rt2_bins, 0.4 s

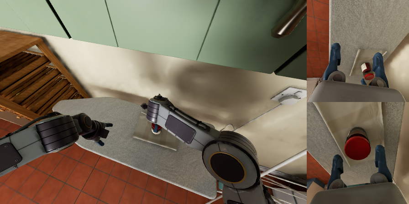R 453 -26 992, 0 0 -100, 95 -31 0, 72. L 382 220 1034, 17 -5 -98, 94 -28 18, 72. Base. Head 0 55. Camera 232 0 1502, 57 0 -82, 0 -100 0

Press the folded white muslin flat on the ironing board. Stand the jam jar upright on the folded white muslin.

0 97 100 161 128 128 128 0 128 128 128 128 128 128 0 128 128 128 128 128
